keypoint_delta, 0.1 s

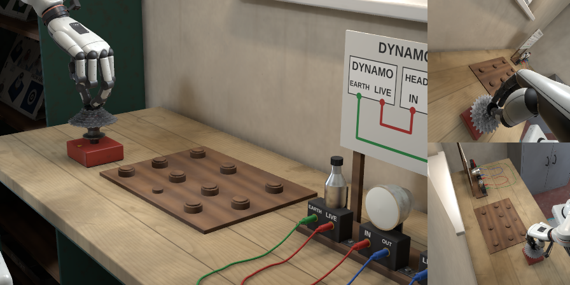R -292 426 1644, -1 100 -1, 86 0 -51, 12, tips 22 50 176, 33 83 178, 9 83 178, -14 57 94, -31 55 85. Camera 581, 0 31 95, 100 1 0

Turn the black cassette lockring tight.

R501499499491499494508500514t500500500i500500500r500500500l500500500
